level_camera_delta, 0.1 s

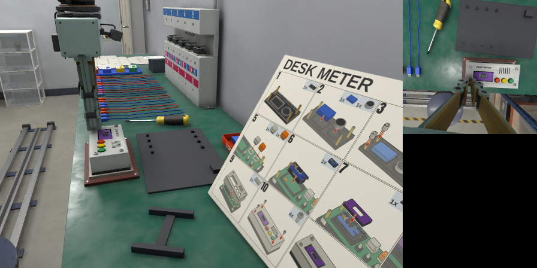R -264 267 695, 0 100 0, 24 0 -97, 8. Base. Camera 346, 1 40 92, 100 -1 0

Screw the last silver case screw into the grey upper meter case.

R500500500500540500499
